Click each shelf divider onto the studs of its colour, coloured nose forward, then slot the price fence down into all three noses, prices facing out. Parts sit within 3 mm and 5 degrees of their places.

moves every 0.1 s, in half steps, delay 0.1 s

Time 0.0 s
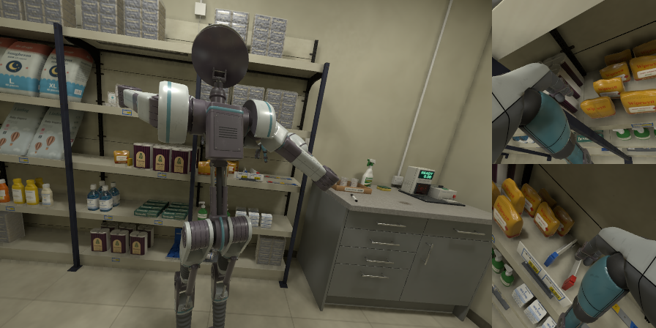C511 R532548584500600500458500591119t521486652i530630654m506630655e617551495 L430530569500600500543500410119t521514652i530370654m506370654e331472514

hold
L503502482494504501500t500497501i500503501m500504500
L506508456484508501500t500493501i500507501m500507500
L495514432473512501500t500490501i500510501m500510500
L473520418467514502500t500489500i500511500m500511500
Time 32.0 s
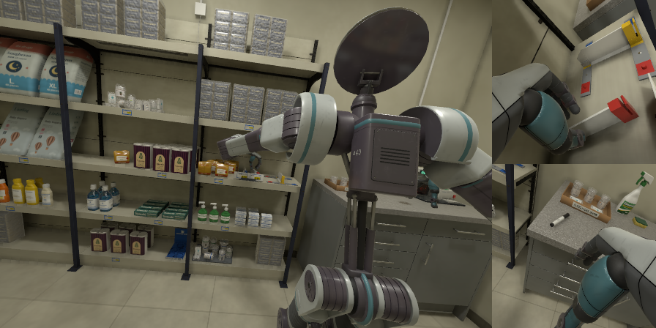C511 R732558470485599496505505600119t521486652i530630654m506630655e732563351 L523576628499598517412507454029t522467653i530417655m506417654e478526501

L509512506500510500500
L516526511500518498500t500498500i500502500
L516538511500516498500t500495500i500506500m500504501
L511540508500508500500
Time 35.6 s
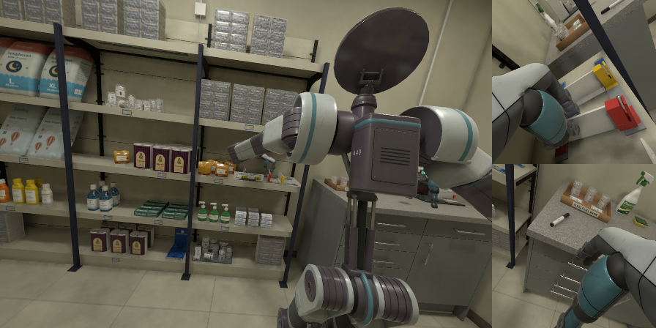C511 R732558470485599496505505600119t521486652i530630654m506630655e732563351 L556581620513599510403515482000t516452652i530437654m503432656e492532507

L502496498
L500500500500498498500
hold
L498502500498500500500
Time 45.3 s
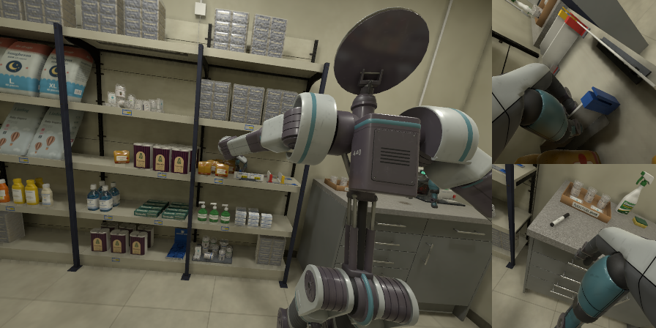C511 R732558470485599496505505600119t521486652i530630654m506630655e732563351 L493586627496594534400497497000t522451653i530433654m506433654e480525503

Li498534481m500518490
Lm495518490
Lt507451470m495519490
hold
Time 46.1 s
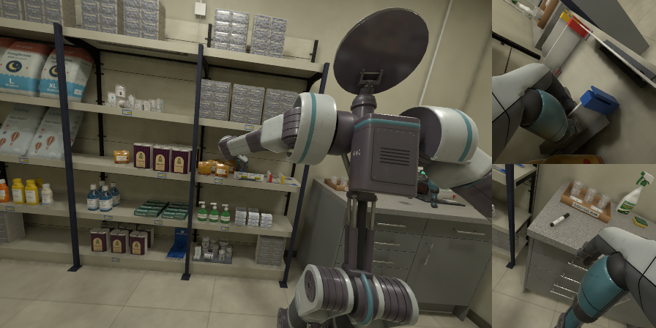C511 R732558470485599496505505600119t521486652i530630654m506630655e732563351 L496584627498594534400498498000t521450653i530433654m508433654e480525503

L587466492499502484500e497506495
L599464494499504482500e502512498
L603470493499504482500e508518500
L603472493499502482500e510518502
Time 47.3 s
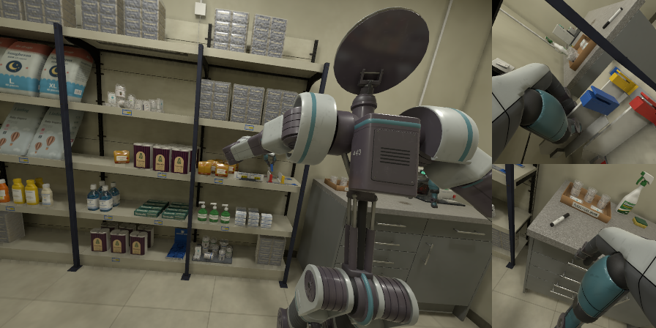C511 R732558470485599496505505600119t521486652i530630654m506630655e732563351 L559565623526590534404527502000t521450653i530433654m508433654e486532504

L609498494e537502519
L610508490500500502500t510451470e541504520
L606522488499498508500e543506520
L607536484499496514500e543504520
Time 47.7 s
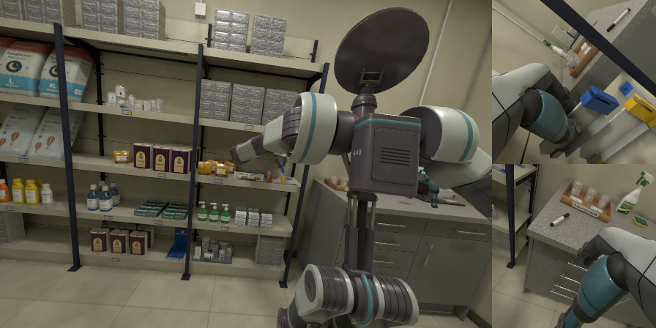C511 R732558470485599496505505600119t521486652i530630654m506630655e732563351 L582565622524591534403525502000t522450653i530433654m508433654e495533508

L597544484501496516500e541502518
L585550483501494518500
L568552482501494518500
L550544485501496514500
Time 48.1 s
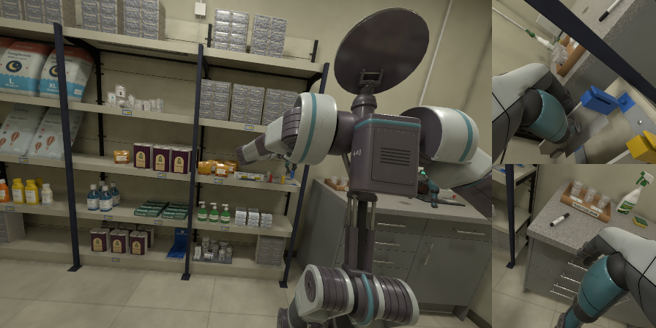C511 R732558470485599496505505600119t521486652i530630654m506630655e732563351 L601575619511593534401513498000t522450653i530433654m508433654e504533512

L530528489500498510500
hold
hold
L498498500
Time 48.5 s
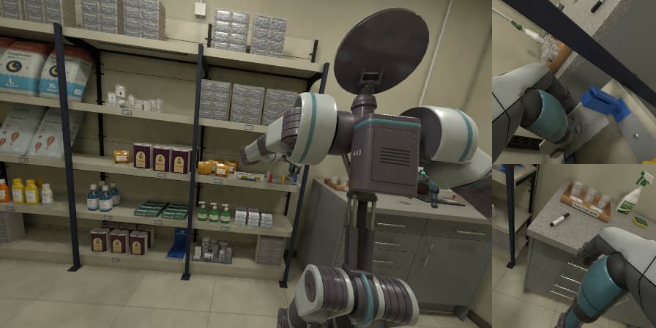C511 R732558470485599496505505600119t521486652i530630654m506630655e732563351 L606581617505594534400507496000t522450653i530433654m508433654e509534514

hold
L500502498500500502500
L500506498501502504500
L503512496501504506500
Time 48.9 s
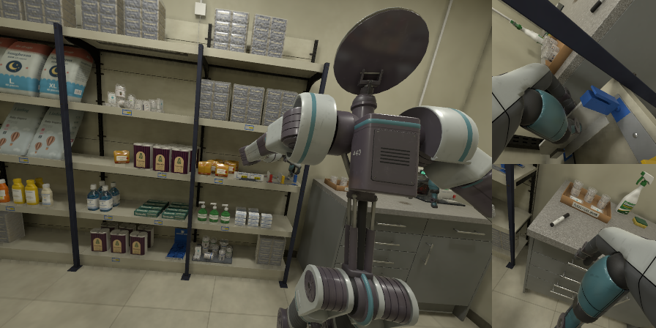C511 R732558470485599496505505600119t521486652i530630654m506630655e732563351 L606581617504594534400506496000t522450653i530433654m508433654e509534514

L500518498
L500522498t511451471m500519489
L498526500
L500528500
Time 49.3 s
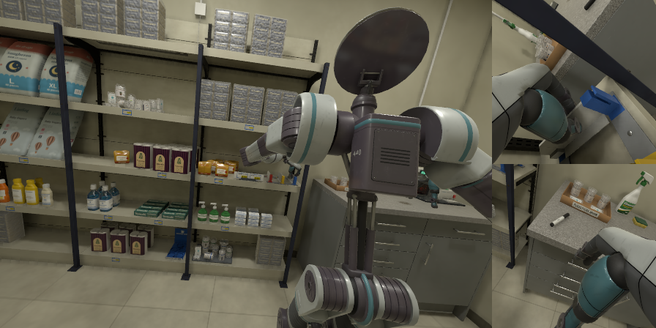C511 R732558470485599496505505600119t521486652i530630654m506630655e732563351 L606585617503594534400504498000t522450653i530433654m504433654e510535514

L500532500t511451470m504516492
L500544502
L500552502t508451470m505517490e505516497
L500556502e505516497
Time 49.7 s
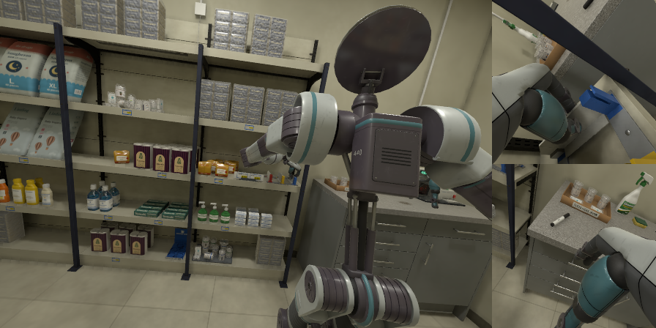C511 R732558469485599496505504600119t521486652i530630654m506630655e732563351 L606586617504593536400504498000t521450652i529433654m504433654e510536513

L500556500e505516497
L500546502
L500528502
L500512502
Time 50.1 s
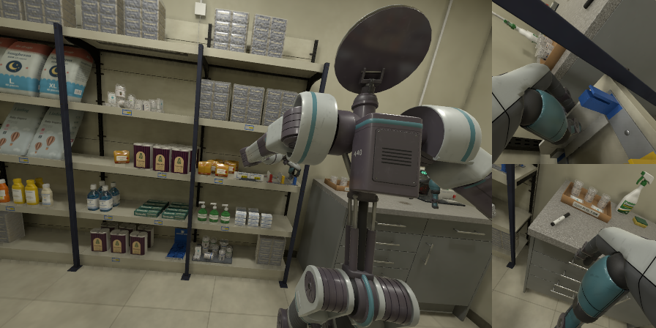C511 R732559469485599496505505600119t521486652i530630654m506630655e731563350 L606586616504593536400505498000t521450652i529433654m504433654e510536513

L500500500
L500494500
hold
hold
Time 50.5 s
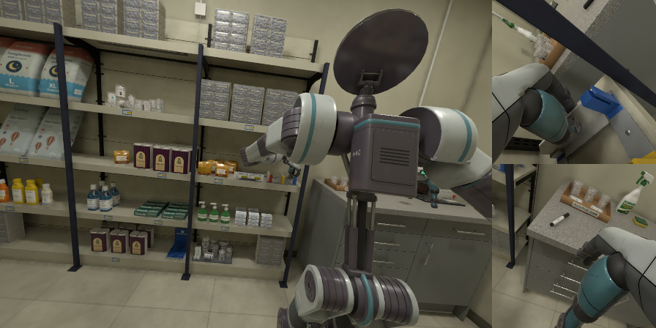C511 R732558470485599496505505600119t521486652i530630654m506630655e732563351 L606585617503594534400504498000t522450652i530433654m504433654e510535514

hold
hold
L500498498t503471487i499520491m502510495
L500500498t500497499i500502499m500501499
Lt500501500i501500500m500499500
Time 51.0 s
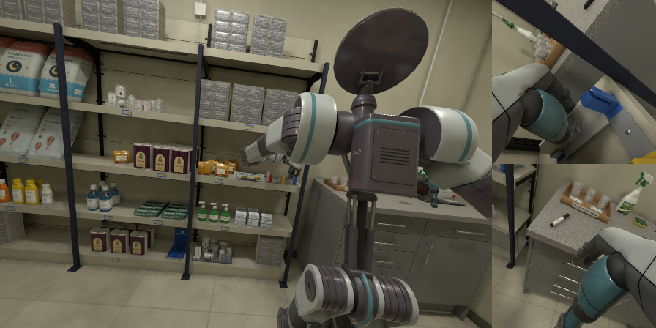C511 R732558470485599496505504600119t521486652i530630654m506630655e732563351 L606585617503594534400504498000t521450652i528433654m505432654e510535514

Li502499500
L500502500t500500499m500499500
L500500500t500500499i500499499
L502484498498498498500t500503499i499496499m500496499
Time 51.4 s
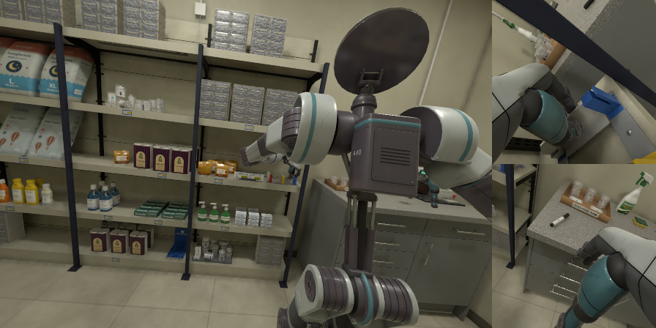C511 R732558470485599496505505600119t521486652i530630654m506630655e732563351 L606585617503594535400504498002t522453653i530431655m504431655e510535514

L501464494498492498500t500508500i499491500m500493500
L490448488493478493500t500513500i500489500m501490500
L473444483490464488500t500512501i500489501m501490501
L441456479488454486500t500507501i501494500m501493500e420488473
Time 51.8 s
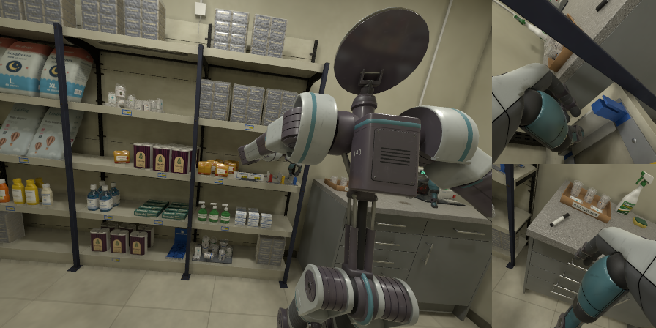C511 R732558470485599496505505600119t521486652i530630654m506630655e732563351 L605577615503595532401507487020t522463652i529421654m505422654e507533514

L415472478488450488500e408490460
L398488479488450490500e409496454
L396494480489452492500e416498451
L396502480489454494500
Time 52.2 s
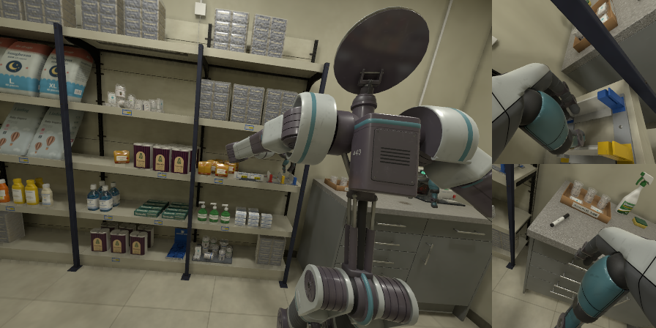C511 R732558470485599496505504600119t521486652i530630654m506630655e732563351 L587571610501597525413513453030t521467653i530417654m505417654e489531506

L398500481491452494500
L398504481491452494500
L398508481489452494500
L396506480489450494500
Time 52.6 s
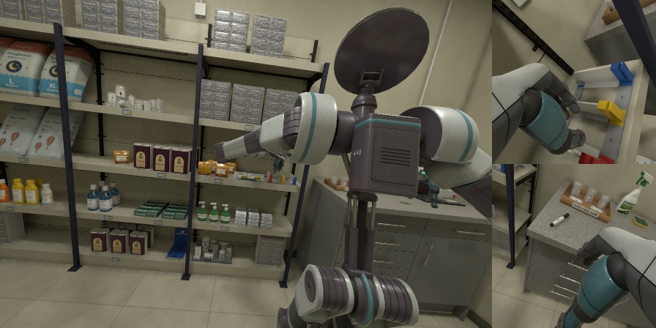C511 R732558470485599496505504600119t521486652i530630654m506630655e732563351 L566571606498598519435513425030t522467653i530417654m505417654e474531496

L396508480491450494500e448494453
L398508481493450495500e452492454
L398508481491450494500e457494457
L406510482491452494500e462496462
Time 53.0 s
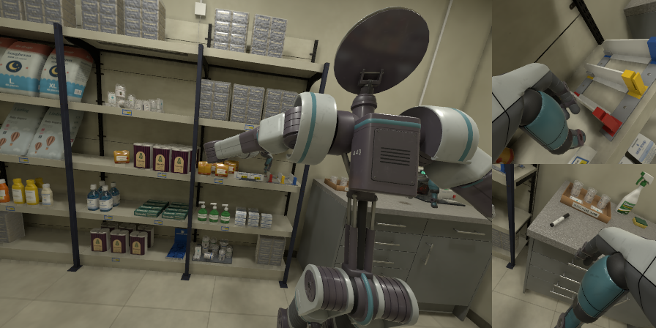C511 R732558470485599496505504600119t521486652i530630654m506630655e732563351 L544572601497599512467510406030t522467653i530417654m505417654e463531486

L415510484493458495500
L435506488496468497500
L451504491496476497500
L474504495498486500500
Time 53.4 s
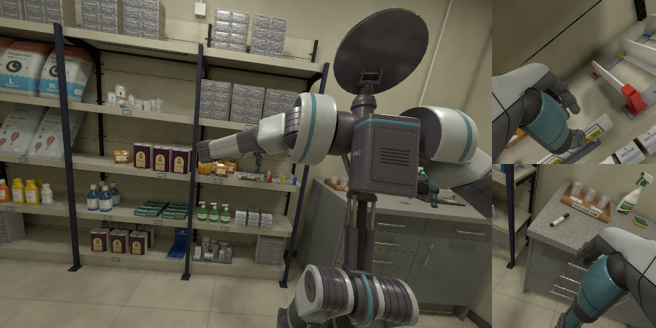C511 R732558470485599496505504600119t521486652i530630654m506630655e732563351 L528574598499600507494507400030t522467653i530417654m505417654e456530478

hold
hold
hold
hold
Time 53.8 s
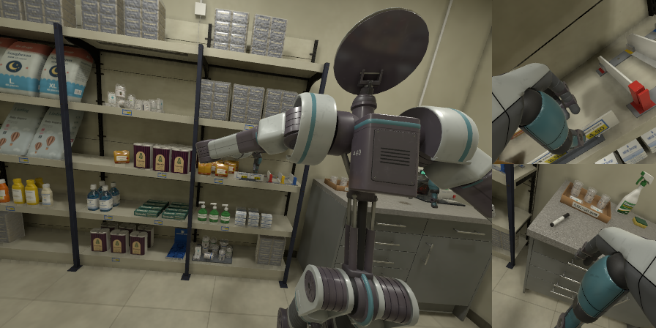C511 R732558470485599496505505600119t521486652i530630654m506630655e732563351 L526574598499600507498507400030t522467653i530417654m505417654e455530477

L492514499500494498500
L486528497500488498500t500497500m500501500
L489538496500490500500t500494500i500504500m500505500
L496534499t500494500
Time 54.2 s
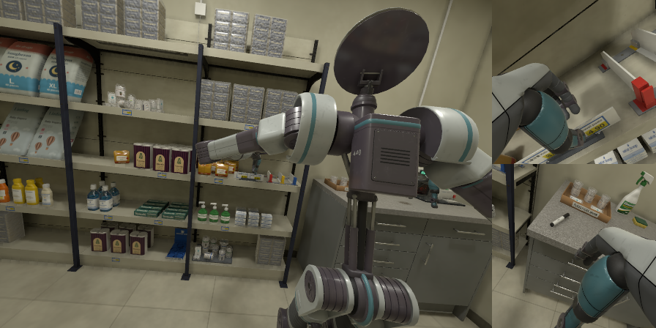C511 R732558470485599496505505600119t521486652i530630654m506630655e732563351 L524578597499600507503507400028t522466653i530417654m505418654e455531476

L500530500500498500500t500495500m500505500
L500524500t500495500i500504500m500505500
Lt500496500i500504500m500505500
Lt500495500m500505500
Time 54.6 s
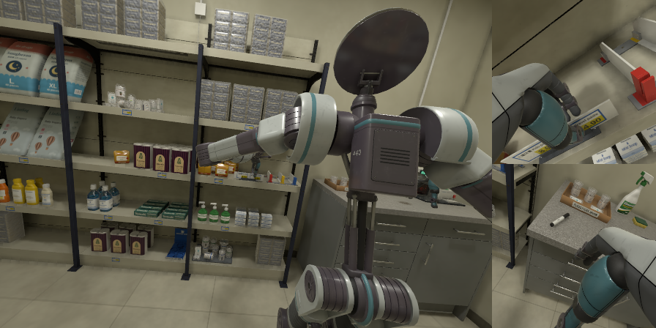C511 R732558470485599496505505600119t521486652i530630654m506630655e732563351 L524584597499600507505507400016t522459653i530422654m505424654e455534475

L500500500t500495500i500504500m500505500
Lt500495500i500504500m500505500
Lt499495500i500504500m500505500
Lt499495500i500504500m500505500
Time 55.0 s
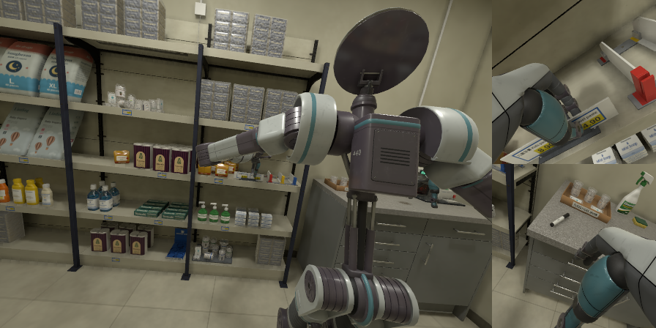C511 R732558470485599496505505600119t521486652i530630654m506630655e732563351 L524584597499600507505507400005t522454654i530427654m505430654e455534475

Lt500499500i500504500m500502500
Lt500500499i500504500m500500499
Li500505500
Li500505500
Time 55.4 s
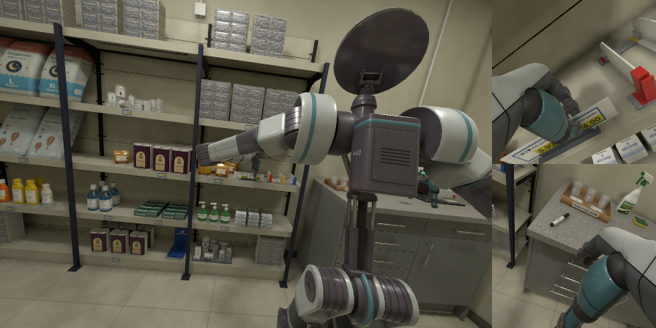C511 R732558470485599496505505600119t521486652i530630654m506630655e732563351 L524584597499600507505507400002t521453654i530431655m505431655e455534475

L500496500t501487496i499506497m501505498
L504478499t504467486i499518491m501511495
L512456500t507451473i498528484m501516492e500482510
L536434503502500498500t508450470i499531482m501518491e508480522
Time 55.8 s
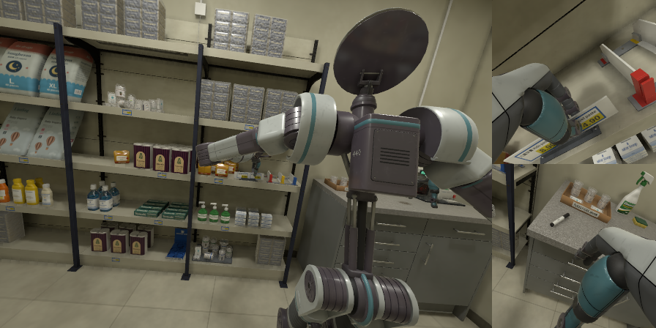C511 R732558470485599496505505600119t521486652i530630654m506630655e732563351 L524581597499600507505507400000t522451653i530433654m506433654e455534476

L560426503502500498500t508451471i498531482e520486532
L585434504502500498500e536498546
L599446504504500499500e549504552
L609468504e559512556
